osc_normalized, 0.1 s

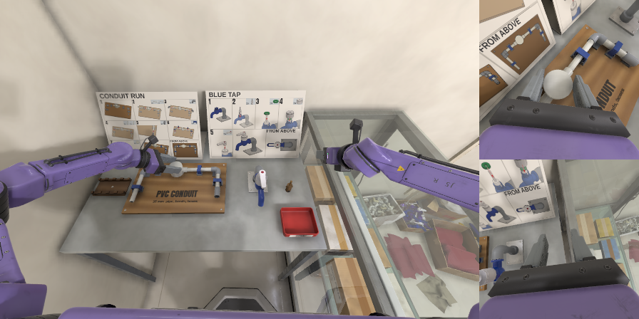R 559 -289 189, 68 2 -73, 3 -100 0, 46. L 608 286 50, 38 -60 -70, -85 -53 0, 56. Base. Camera 124 1 678, 64 2 -77, 2 -100 0

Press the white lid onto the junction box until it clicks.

[0.000, 0.000, 0.000, 0.000, 0.000, 0.000, 0.02, 0.000, 0.000, 0.000, 0.000, 0.000, 0.000, 0.02, 0.000, 0.000, 0.000]
